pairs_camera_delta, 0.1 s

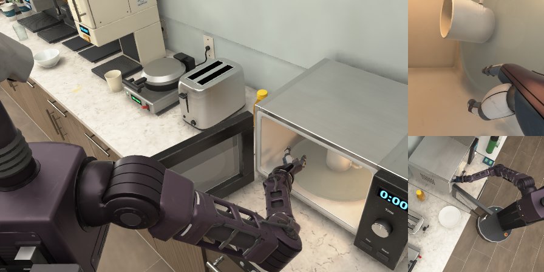R 264 40 1115, -8 -76 65, 77 37 52, 62, tips 14 41 101, 20 109 94, 4 124 90, -11 63 102, -23 59 91. Camera 896, -10 -76 -64

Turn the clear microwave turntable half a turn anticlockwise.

position x=+4 y=+27 z=-28 rotation rx=+0.0 ry=+0.3 rz=+1.7 grip=+4 thumb thumb_x=+0 thumb_y=+0 thumb_z=+0 index index_x=+0 index_y=+1 index_z=-1 middle middle_x=-3 middle_y=+9 middle_z=-10 ring ring_x=+0 ring_y=+0 ring_z=+0
